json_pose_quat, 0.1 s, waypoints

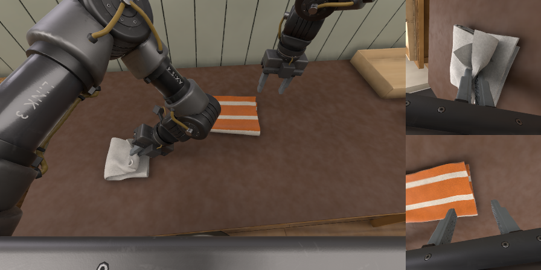R 584 -220 142, 0 7 -100, -3 -100 -7, 60. L 406 210 41, -4 74 -67, 4 -67 -74, 7. Base. Head 0 56. Camera 121 0 563, 56 0 -83, 0 -100 0
{"right": {"position": [0.584, -0.220, 0.142], "rotation": [0.037, -0.999, 0.013, 0.000], "gripper": 0.060}, "left": {"position": [0.406, 0.210, 0.041], "rotation": [0.407, -0.913, -0.027, 0.011], "gripper": 0.007}, "base": [0.000, 0.000, 0.000], "head": [-0.001, 0.979]}

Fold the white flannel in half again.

{"right": {"position": [0.584, -0.219, 0.142], "rotation": [0.037, -0.999, 0.014, 0.001]}, "left": {"position": [0.406, 0.209, 0.043], "rotation": [0.392, -0.919, -0.027, 0.011], "gripper": 0.027}, "base": [0.000, 0.000, -0.001]}
